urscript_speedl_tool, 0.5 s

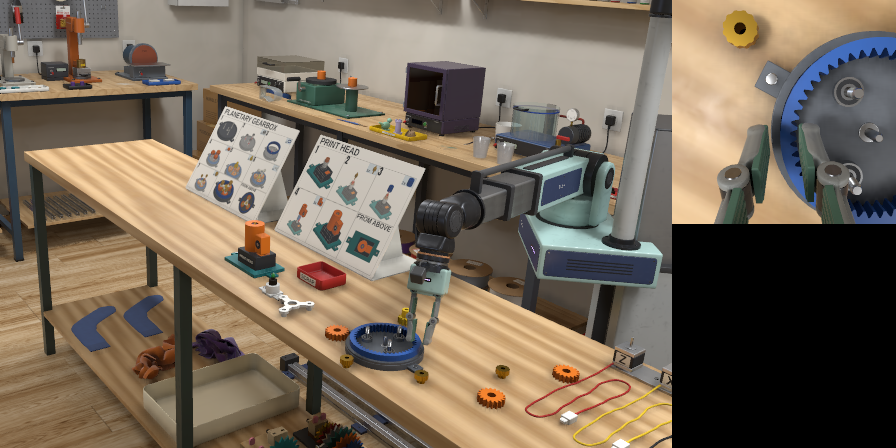R 197 657 1298, -12 94 -31, -93 0 36, 20. Base. Camera 707, 2 32 95, 100 -5 0

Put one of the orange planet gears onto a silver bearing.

speedl(in_tool([0.111, -0.185, 0.002, 0.19, 0.03, -0.51]), a=5)
rq_move(95)
set_base([0.000, 0.000, 0.000])
